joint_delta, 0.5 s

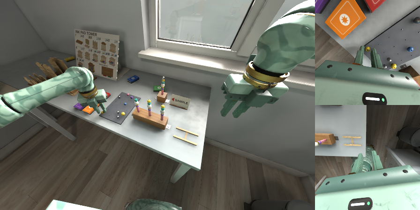R joints 136 47 -108 121 -100 102 -142, 439 -188 212, 0 1 -100, 0 -100 -1, 26. L joints 73 62 -63 100 111 -110 95, 517 363 32, 1 0 -100, 42 -91 1, 21. Torso joints 204. Base. Camera 206 11 475, 66 9 -74, 14 -99 0

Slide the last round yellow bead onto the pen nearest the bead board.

L489496500494485514492500 B500500500
